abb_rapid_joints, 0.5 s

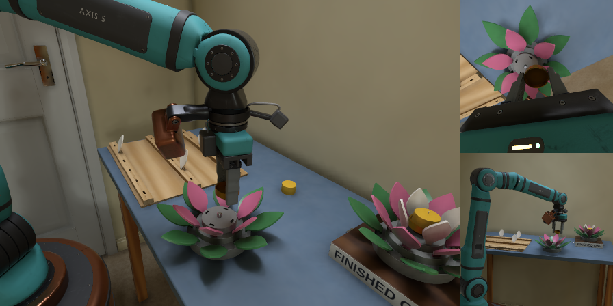R joints 49 2 104 0 73 151, 461 -459 136, 0 -1 -100, -34 -94 1, 45. Camera 204 -792 406, 56 71 -42, 79 -61 2
MoveAbsJ [48.8,2.0,104.4,-0.2,72.9,151.3], vmax, fine, tool0;
g_MoveTo 44.6;

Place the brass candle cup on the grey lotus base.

MoveAbsJ [46.4,1.4,110.6,0.0,67.6,153.6], vmax, fine, tool0;
g_MoveTo 40.6;
